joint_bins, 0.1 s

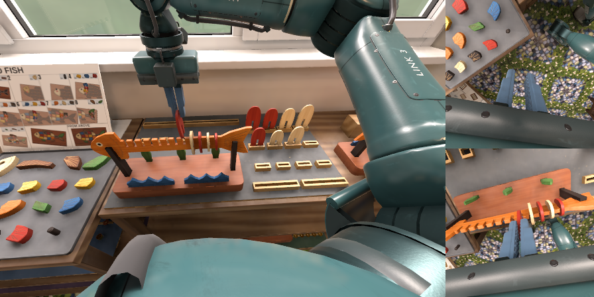R joints 115 25 -94 91 -68 96 -93, 448 -73 968, 0 0 -100, -34 -94 0, 5. L joints 115 70 -83 117 113 -113 -15, 343 311 990, 1 1 -100, -92 -39 -1, 17. Torso joints 243. Base. Head -24 45. Camera 104 -33 1174, 65 -29 -71, -41 -91 0

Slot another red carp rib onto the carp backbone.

128 128 129 126 129 129 127 12 128 128 128 128 128 128 128 39 128 128 128 128 128 128
